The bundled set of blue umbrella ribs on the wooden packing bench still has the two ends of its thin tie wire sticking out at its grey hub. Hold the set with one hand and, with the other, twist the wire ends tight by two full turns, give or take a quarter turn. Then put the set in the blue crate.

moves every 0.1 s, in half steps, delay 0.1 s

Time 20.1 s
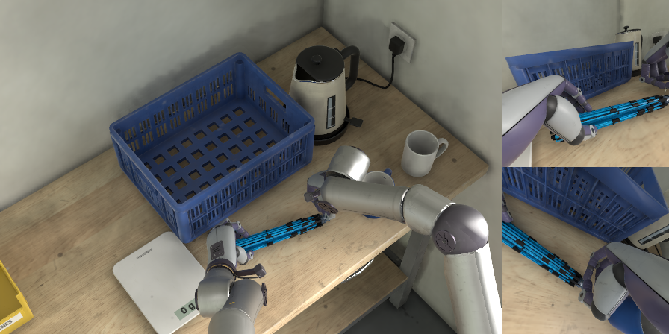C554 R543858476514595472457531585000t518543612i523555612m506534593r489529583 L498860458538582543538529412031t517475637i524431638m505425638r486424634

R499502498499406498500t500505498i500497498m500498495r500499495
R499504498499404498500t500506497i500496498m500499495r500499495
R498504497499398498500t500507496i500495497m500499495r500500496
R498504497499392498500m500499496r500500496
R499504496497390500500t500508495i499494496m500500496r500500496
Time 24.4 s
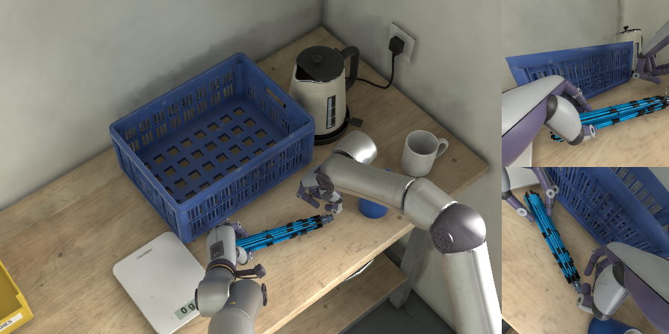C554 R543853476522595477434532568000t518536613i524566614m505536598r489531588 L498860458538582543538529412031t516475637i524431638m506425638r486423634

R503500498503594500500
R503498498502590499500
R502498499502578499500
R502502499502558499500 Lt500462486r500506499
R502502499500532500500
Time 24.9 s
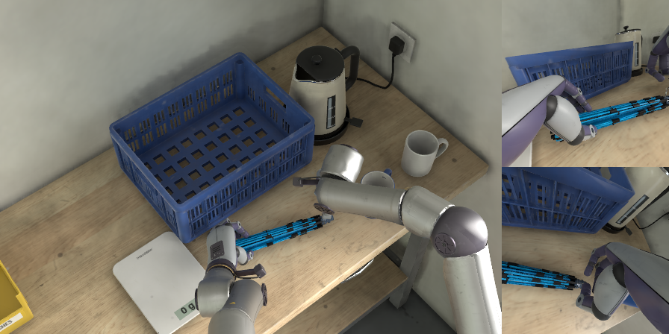C554 R543853476495595469513531594000t518536613i524566614m505536598r489531588 L498860458538582543538529412031t516475637i524431638m506425638r486423634

R500500500500512500500
R500500500
hold
hold
hold
R499504498
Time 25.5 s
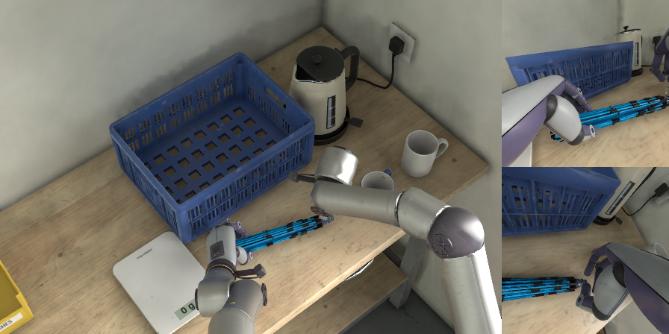C554 R543853476493595470522531593000t518536613i524566614m505536598r489531588 L498860458538582543538529412031t516475637i524431638m506425638r486423634

R500508497
R500512497
R500516500
R500518500
R500516500t500503500i500497500
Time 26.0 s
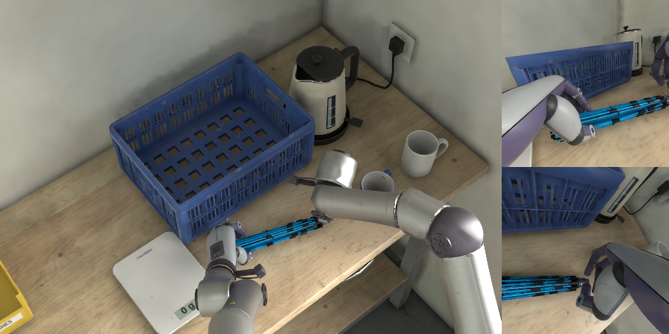C554 R543856475493595470522531593000t518536613i524566614m505536598r489531588 L498860458538582543538529412031t516475637i524431638m505425638r486423634

R500508500t500505500i500495500
hold
Ri500495500
Ri500495500
Rt500497499i500495500
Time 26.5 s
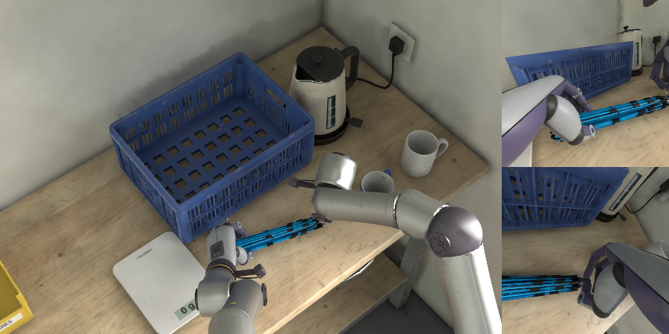C554 R543858475493595470522531593000t518540613i524560614m506536598r489531588 L498860458538582543538529412031t516475637i524431638m505425638r486423634

Rt500498499i500500499
Rt500503498i500498498m500499498r500499498
R500500500500498500500t501507498i500496497m500498495r500498495
R500500500500486500500t500501501i500499501m500500501r500500501
R500500503500470500500t500500501i500501501m500501502r500501502
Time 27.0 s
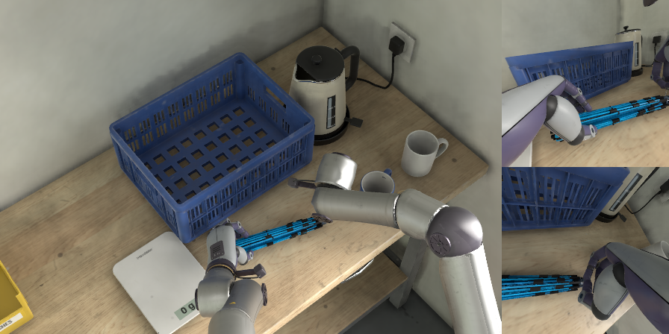C554 R543858475494595470517531594000t518542612i523555612m506535595r489529585 L498860458538582543538529412031t516475637i524431638m505425638r486423634

R500500503500452500500t499500500m500500499r500500499
R497500502500434500500t500502499i500499499m500499496r500499496
R496502501500420500500t500503499i500497499m500498495r500499495
R497502500500414500500m500498495r500499495
R498500501500408500500m500499496
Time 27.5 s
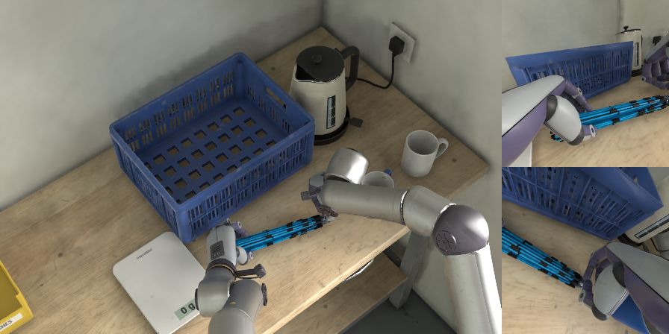C554 R543858475511595472465531588000t517542612i523555613m505534593r489529583 L498860458538582543538529412031t516475637i524431638m505425638r486423634

R497502500499408498500r500500497
R497504500499406498500t500504498m500500498
R497504500497402500500i500497498m500499498r500500498
R499504498497400500500t500505497m500499497r500500497
R498504497497400500500t500506496i500495497m500499496r500499496
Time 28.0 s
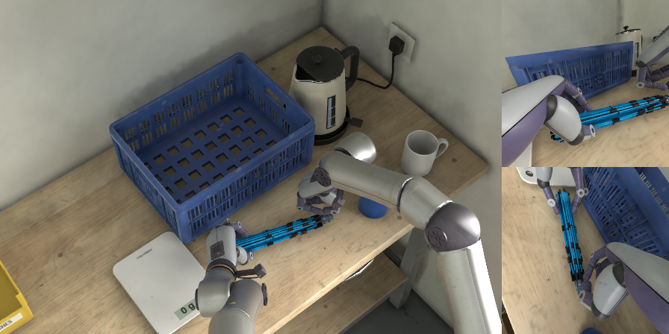C554 R543857476530595492409531527000t518541614i524557614m506533589r489529579 L498860458538582543538529412031t517475637i524431638m505425638r486423634

R499504496497398500500
R498504494497398500500t501506497i500496498m500500496r500500496
R498504494499396498500t501507497i500496498m500500496r500500496
R497504492499398498500m500500496 L503502500500502500500
R497504492496398498500t500508496i499495497m500499497r500500498
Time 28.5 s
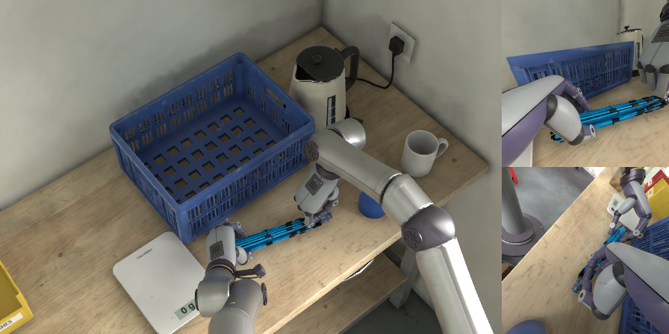C554 R543857477524595521426531441000t518542613i523553612m505533582r489528572 L497860458538582543538529412031t517475637i524431638m505425638r486424634

R497504492498396497500m500499497
R500504493499398498500i500496497r500500499 Lt501462486i498523491m500511496r500507498
R500504493498398497500t500507497i500497498m500500499
R501504494499404496500t501505498i500498499m500500501
R499504496500416497500t501504498i500499499m500501505r500500503
